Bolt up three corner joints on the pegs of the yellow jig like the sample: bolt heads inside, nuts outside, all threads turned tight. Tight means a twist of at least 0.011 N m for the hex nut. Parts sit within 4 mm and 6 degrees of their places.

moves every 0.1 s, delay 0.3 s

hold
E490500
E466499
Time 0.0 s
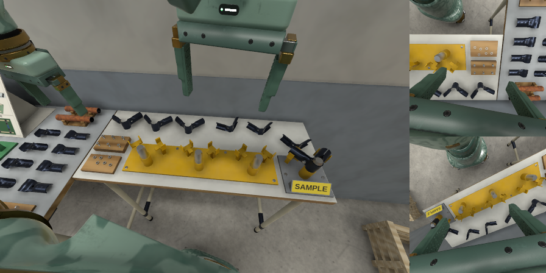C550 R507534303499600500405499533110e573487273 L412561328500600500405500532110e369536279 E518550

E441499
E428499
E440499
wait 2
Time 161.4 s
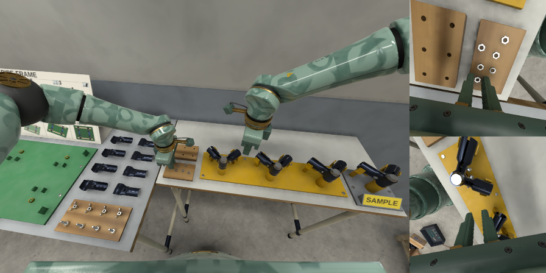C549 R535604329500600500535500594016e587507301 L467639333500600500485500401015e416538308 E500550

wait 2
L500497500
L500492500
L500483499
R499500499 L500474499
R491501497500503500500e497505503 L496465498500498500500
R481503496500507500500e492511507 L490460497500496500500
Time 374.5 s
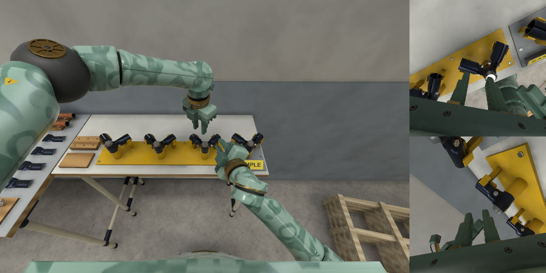C549 R514606338475534591458581458018e577610240 L494606351500600501576501435030e440528311 E500550

R525493506500500500500
R513496504
hold
hold
hold
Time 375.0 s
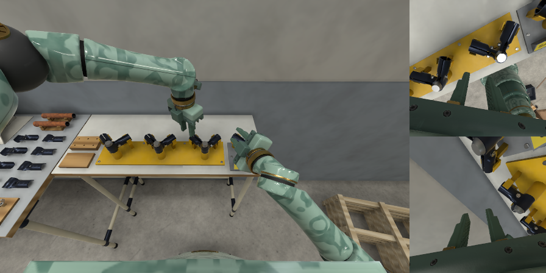C549 R528597340476534591458581459030e587607242 L485602345500600500576501435030e427521310 E500550

hold
hold
hold
R499501500
hold
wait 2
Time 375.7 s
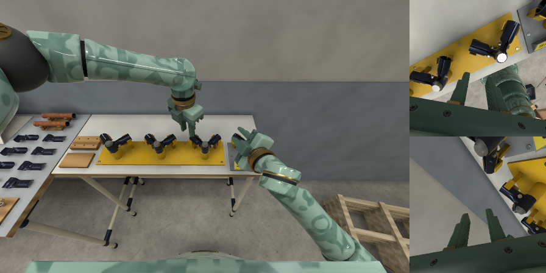C549 R528597340476534591458581459030e588607242 L485602345499600500576500435030e427521310 E500550

hold
hold
hold
hold
hold
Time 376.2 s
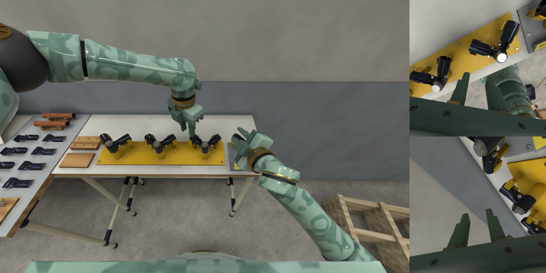C549 R528597340476534591458581459030e588607242 L485602345499600500576500435030e427521310 E500550

hold
hold
hold
hold
hold
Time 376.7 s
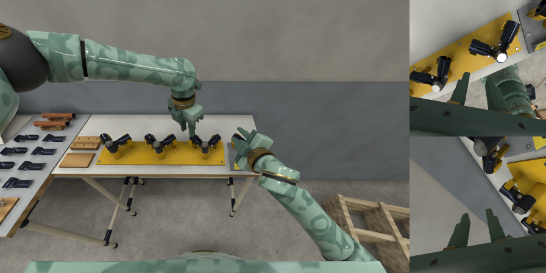C549 R528597340476534591458581459030e588607242 L485602345499600500576500435030e427521310 E500550

done
